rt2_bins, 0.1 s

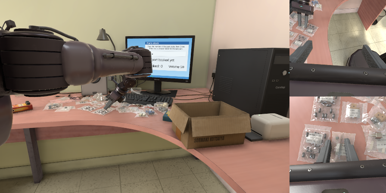R 664 -263 18, 22 60 -77, 94 -34 0, 28. L 514 38 277, -20 -79 -58, -98 21 6, 110. Camera -236 -384 321, 96 -10 -26, -10 -99 1

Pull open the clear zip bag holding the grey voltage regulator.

0 128 128 128 128 128 128 189 128 128 128 128 128 128 0
